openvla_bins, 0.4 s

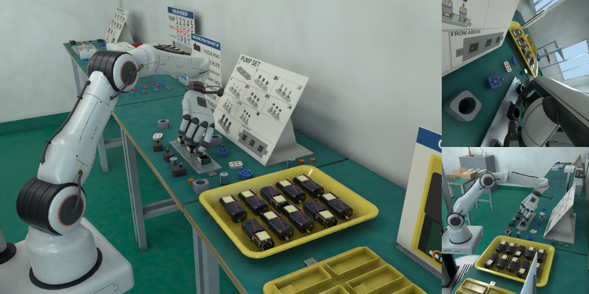R -100 13 1326, -36 91 22, 42 36 -83, 23, tips 24 36 154, 25 95 155, 9 64 89, -14 61 79, -31 59 72. Base. Camera 585, -2 -91 -42

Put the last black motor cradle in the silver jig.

128 125 126 128 128 128 48 128 128 128 128 130 129 128 128 128 128 128 128 127 128 128 128 128 128
